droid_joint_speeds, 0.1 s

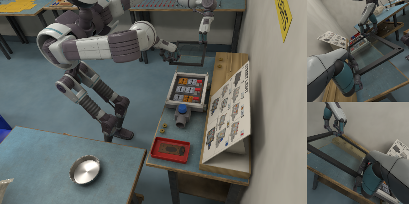R joints 137 11 -110 126 -127 82 -65, 555 163 938, 9 1 -100, 99 13 9, 2, tips 24 41 133, 27 72 135, 9 56 79. L joints 128 71 -105 91 133 -66 -74, 690 412 938, 1 -8 -100, -15 98 -8, 3, tips 25 -40 133, 30 -71 135, 9 -56 78. Torso joints 393. Base. Camera 995 -906 1769, -35 61 -71, 91 39 -12

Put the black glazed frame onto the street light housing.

[0.08, 0.49, -0.15, 0.23, -0.13, -0.14, -0.14, 1.00, 0.000, 0.000, 0.000, 0.000, 0.000, 0.000, 0.000, 0.000, 0.000, -0.03, -0.27, 0.04, 0.11, -0.09, 0.25, 0.32, 1.00, 0.000, 0.000, 0.000, 0.000, 0.000, 0.000, 0.000, 0.000, 0.000, -0.004, 0.003, -0.002, -0.01]
